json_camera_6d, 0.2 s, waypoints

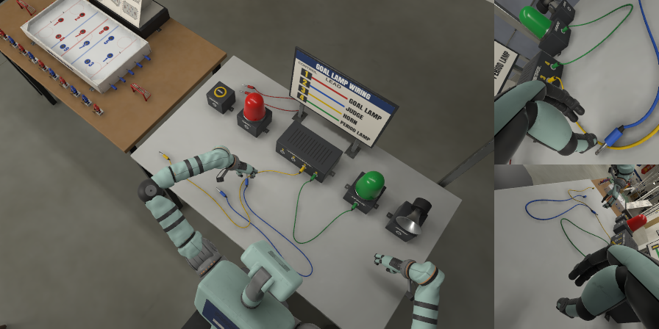R 499 373 1335, 5 37 93, -77 -57 27, 28, tips 13 19 104, 18 60 105, 4 60 106. L -2 48 1554, 4 36 93, -100 -2 5, 28, tips 13 -19 104, 18 -60 105, 4 -59 105. Base. Camera 1526, -3 -41 -91
{"right": {"position": [0.499, 0.373, 1.335], "rotation": [-0.634, 0.728, -0.261, -0.772, -0.574, 0.271], "gripper": 0.028, "thumb": [0.013, 0.019, 0.104], "index": [0.018, 0.060, 0.105], "middle": [0.004, 0.060, 0.106]}, "left": {"position": [-0.002, 0.048, 1.554], "rotation": [-0.037, 0.934, -0.356, -0.999, -0.020, 0.050], "gripper": 0.028, "thumb": [0.013, -0.019, 0.104], "index": [0.018, -0.060, 0.105], "middle": [0.004, -0.059, 0.105]}, "base": [0.000, 0.000, 0.000]}

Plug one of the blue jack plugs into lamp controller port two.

{"right": {"position": [0.500, 0.374, 1.336], "rotation": [-0.633, 0.729, -0.261, -0.772, -0.573, 0.274], "gripper": 0.029, "thumb": [0.014, 0.018, 0.104], "index": [0.018, 0.059, 0.105], "middle": [0.004, 0.060, 0.105]}, "left": {"position": [-0.002, 0.051, 1.560], "rotation": [-0.038, 0.932, -0.360, -0.999, -0.023, 0.047], "gripper": 0.025, "thumb": [0.012, -0.022, 0.104], "index": [0.018, -0.058, 0.105], "middle": [0.004, -0.057, 0.105]}, "base": [0.000, 0.000, 0.000]}
